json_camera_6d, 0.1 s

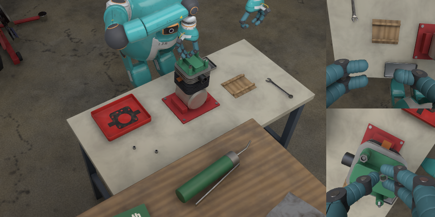R 101 -231 1595, 0 67 74, -88 -35 32, 1, tips 0 -10 145, 12 8 147, -12 9 146. L 395 -373 1692, 1 67 75, -84 41 -36, 32, tips 0 25 129, 12 -24 130, -12 -24 130. Base. Camera 1374, -1 -66 -75
{"right": {"position": [0.101, -0.231, 1.595], "rotation": [-0.475, 0.655, -0.588, -0.880, -0.351, 0.321], "gripper": 0.001, "thumb": [0.000, -0.010, 0.145], "index": [0.012, 0.008, 0.147], "middle": [-0.012, 0.009, 0.146]}, "left": {"position": [0.395, -0.373, 1.692], "rotation": [0.549, 0.619, -0.561, -0.836, 0.415, -0.360], "gripper": 0.032, "thumb": [0.000, 0.025, 0.129], "index": [0.012, -0.024, 0.130], "middle": [-0.012, -0.024, 0.130]}, "base": [0.000, 0.000, 0.000]}

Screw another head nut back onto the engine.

{"right": {"position": [0.136, -0.266, 1.627], "rotation": [-0.255, 0.719, -0.647, -0.967, -0.185, 0.175], "gripper": 0.000, "thumb": [0.000, -0.002, 0.142], "index": [0.012, 0.002, 0.144], "middle": [-0.012, 0.003, 0.144]}, "left": {"position": [0.395, -0.374, 1.692], "rotation": [0.549, 0.618, -0.562, -0.836, 0.414, -0.361], "gripper": 0.032, "thumb": [0.000, 0.026, 0.130], "index": [0.012, -0.024, 0.130], "middle": [-0.012, -0.024, 0.130]}, "base": [0.000, 0.000, 0.000]}
